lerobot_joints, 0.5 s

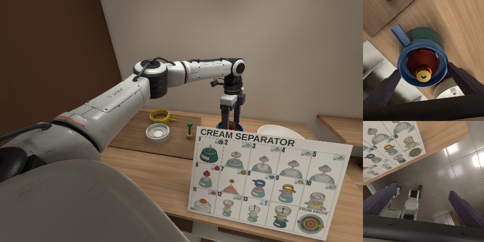R joints 106 44 -78 108 -70 109 -112, 398 -188 294, -1 0 -100, 0 -100 0, 128. L joints 95 27 -100 50 108 -82 117, 627 215 143, 3 -20 -98, 100 9 1, 115. Torso joints 396. Base. Head 43 38. Camera 133 59 538, 57 54 -61, 69 -73 0
{"right_j1.pos": 106.4, "right_j2.pos": 43.9, "right_j3.pos": -77.8, "right_j4.pos": 107.5, "right_j5.pos": -70.4, "right_j6.pos": 108.7, "right_j7.pos": -111.9, "right_grip.pos": 100, "left_j1.pos": 95.5, "left_j2.pos": 26.5, "left_j3.pos": -99.5, "left_j4.pos": 49.5, "left_j5.pos": 108.3, "left_j6.pos": -82.1, "left_j7.pos": 116.8, "left_grip.pos": 90, "t1.pos": 396.2, "forward.pos": 0.0, "left.pos": 0.0, "turn_left.pos": 0.0, "pan.pos": 43.4, "tilt.pos": 37.8}

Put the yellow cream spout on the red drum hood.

{"right_j1.pos": 106.4, "right_j2.pos": 43.9, "right_j3.pos": -77.8, "right_j4.pos": 107.5, "right_j5.pos": -70.4, "right_j6.pos": 108.7, "right_j7.pos": -111.9, "right_grip.pos": 100, "left_j1.pos": 95.1, "left_j2.pos": 26.5, "left_j3.pos": -99.5, "left_j4.pos": 49.5, "left_j5.pos": 108.2, "left_j6.pos": -81.8, "left_j7.pos": 116.7, "left_grip.pos": 100, "t1.pos": 396.2, "forward.pos": -0.1, "left.pos": 0.0, "turn_left.pos": 0.0, "pan.pos": 43.3, "tilt.pos": 37.7}
